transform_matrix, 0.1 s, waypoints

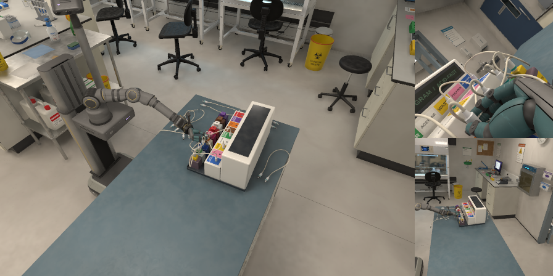R 781 113 967, 96 27 3, 27 -96 1, 7, tips 17 30 105, 22 50 106, 7 49 106. Base. Camera 1270 -728 1977, -34 60 -72, 87 49 -1
matrix: -0.028 0.271 0.962 0.781 0.002 -0.963 0.271 0.113 1.000 0.010 0.026 0.967; gripper: 0.007; thumb: 0.017 0.030 0.105; index: 0.022 0.050 0.106; middle: 0.007 0.049 0.106
base: 0.000 0.000 0.000

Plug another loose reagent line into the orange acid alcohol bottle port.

matrix: -0.005 0.269 0.963 0.780 0.008 -0.963 0.269 0.112 1.000 0.009 0.003 0.950; gripper: 0.000; thumb: 0.019 0.069 0.080; index: 0.015 0.027 0.094; middle: 0.003 0.029 0.094
base: 0.000 0.001 0.000
